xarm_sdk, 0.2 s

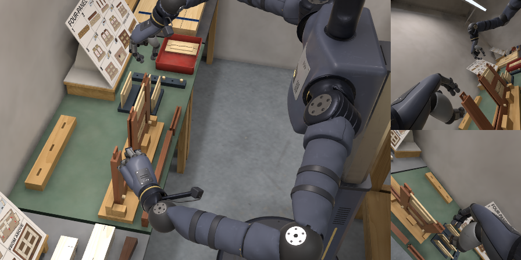R 572 -163 1155, -12 -13 -99, 98 13 -13, 20, tips 15 29 124, 23 64 125, 6 65 125, -10 40 66, -21 39 60. L 537 258 1113, 39 -60 -70, -38 58 -72, 35, tips 15 -22 125, 24 -72 126, 6 -72 125, -9 -40 66, -21 -39 60. Camera 353 1106 2125, 3 -71 -71, -99 -9 5
right.set_servo_cartesian([572.3, -163.2, 1154.6, -172.3, 6.3, 98.3])
right.set_gripper_position(179)
right.move_thumb(15.2, 29.2, 124.0)
right.move_index(23.5, 64.3, 125.2)
right.move_middle(6.2, 64.7, 125.5)
right.move_ring(-9.7, 40.4, 66.1)
right.move_little(-21.4, 39.3, 59.6)
left.set_servo_cartesian([537.2, 257.7, 1113.3, -134.1, 0.0, -146.9])
left.set_gripper_position(309)
left.move_thumb(14.7, -21.9, 124.6)
left.move_index(23.7, -71.9, 125.9)
left.move_middle(6.4, -71.8, 125.4)
left.move_ring(-9.5, -40.0, 65.7)
left.move_little(-21.3, -38.7, 59.5)

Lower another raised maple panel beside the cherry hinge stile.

right.set_servo_cartesian([578.3, -112.3, 1155.6, -176.9, 3.0, 90.6])
right.set_gripper_position(183)
right.move_thumb(15.4, 29.3, 124.0)
right.move_index(24.3, 64.3, 125.3)
right.move_middle(6.2, 64.6, 125.5)
right.move_ring(-9.7, 40.4, 66.3)
right.move_little(-21.0, 39.4, 59.1)
left.set_servo_cartesian([537.2, 257.6, 1113.4, -134.1, 0.0, -147.0])
left.move_thumb(14.9, -21.5, 124.7)
left.move_index(23.6, -71.1, 126.1)
left.move_middle(6.3, -71.3, 125.3)
left.move_ring(-9.5, -40.0, 65.9)
left.move_little(-21.2, -38.7, 59.5)
